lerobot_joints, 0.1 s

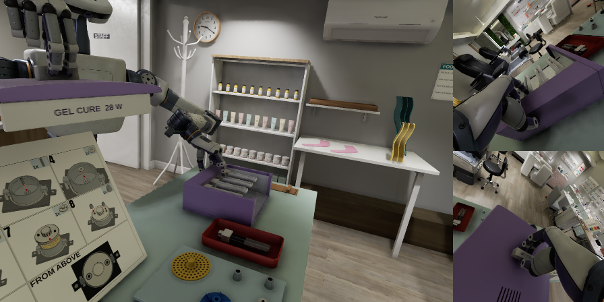R joints 101 38 -62 95 -109 102 -131, 583 -180 1192, 0 0 -100, 100 1 0, 12, tips 19 30 124, 29 56 124, 8 59 125, -10 43 56, -22 42 51. L joints 30 60 -46 137 10 -94 80, 475 285 880, 24 11 -96, -88 -39 -27, 39, tips 15 -10 125, 15 -85 125, 7 -45 62, -10 -43 56, -22 -41 51. Torso joints 644. Base. Camera 1086 -281 1199, -68 69 -27, 69 72 9
{"right_j1.pos": 100.9, "right_j2.pos": 38.3, "right_j3.pos": -62.0, "right_j4.pos": 94.7, "right_j5.pos": -109.5, "right_j6.pos": 101.9, "right_j7.pos": -131.2, "right_grip.pos": 13, "right_thumb_x.pos": 18.7, "right_thumb_y.pos": 29.9, "right_thumb_z.pos": 124.4, "right_index_x.pos": 28.9, "right_index_y.pos": 55.7, "right_index_z.pos": 124.4, "right_middle_x.pos": 7.5, "right_middle_y.pos": 58.6, "right_middle_z.pos": 124.8, "right_ring_x.pos": -10.4, "right_ring_y.pos": 42.9, "right_ring_z.pos": 55.7, "right_little_x.pos": -22.1, "right_little_y.pos": 42.1, "right_little_z.pos": 50.7, "left_j1.pos": 29.5, "left_j2.pos": 59.9, "left_j3.pos": -46.5, "left_j4.pos": 136.7, "left_j5.pos": 10.4, "left_j6.pos": -94.0, "left_j7.pos": 80.0, "left_grip.pos": 41, "left_thumb_x.pos": 15.1, "left_thumb_y.pos": -10.2, "left_thumb_z.pos": 124.6, "left_index_x.pos": 14.7, "left_index_y.pos": -84.7, "left_index_z.pos": 125.3, "left_middle_x.pos": 6.5, "left_middle_y.pos": -44.7, "left_middle_z.pos": 62.5, "left_ring_x.pos": -10.1, "left_ring_y.pos": -42.6, "left_ring_z.pos": 56.0, "left_little_x.pos": -21.9, "left_little_y.pos": -41.5, "left_little_z.pos": 51.1, "t1.pos": 644.5, "forward.pos": 0.0, "left.pos": 0.0, "turn_left.pos": 0.0}

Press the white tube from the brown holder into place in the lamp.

{"right_j1.pos": 100.9, "right_j2.pos": 38.1, "right_j3.pos": -62.0, "right_j4.pos": 94.4, "right_j5.pos": -109.5, "right_j6.pos": 101.8, "right_j7.pos": -131.3, "right_grip.pos": 0, "right_thumb_x.pos": 25.8, "right_thumb_y.pos": 61.1, "right_thumb_z.pos": 110.6, "right_index_x.pos": 19.2, "right_index_y.pos": 36.5, "right_index_z.pos": 114.8, "right_middle_x.pos": 6.2, "right_middle_y.pos": 49.1, "right_middle_z.pos": 120.3, "right_ring_x.pos": -10.6, "right_ring_y.pos": 43.2, "right_ring_z.pos": 55.6, "right_little_x.pos": -21.7, "right_little_y.pos": 42.1, "right_little_z.pos": 50.6, "left_j1.pos": 29.9, "left_j2.pos": 59.6, "left_j3.pos": -46.2, "left_j4.pos": 136.0, "left_j5.pos": 12.1, "left_j6.pos": -94.1, "left_j7.pos": 79.5, "left_grip.pos": 26, "left_thumb_x.pos": 17.1, "left_thumb_y.pos": -33.2, "left_thumb_z.pos": 121.6, "left_index_x.pos": 16.7, "left_index_y.pos": -61.7, "left_index_z.pos": 122.3, "left_middle_x.pos": 6.5, "left_middle_y.pos": -44.8, "left_middle_z.pos": 63.2, "left_ring_x.pos": -10.2, "left_ring_y.pos": -42.8, "left_ring_z.pos": 55.6, "left_little_x.pos": -21.2, "left_little_y.pos": -41.5, "left_little_z.pos": 51.9, "t1.pos": 644.2, "forward.pos": -0.1, "left.pos": 0.1, "turn_left.pos": 0.0}
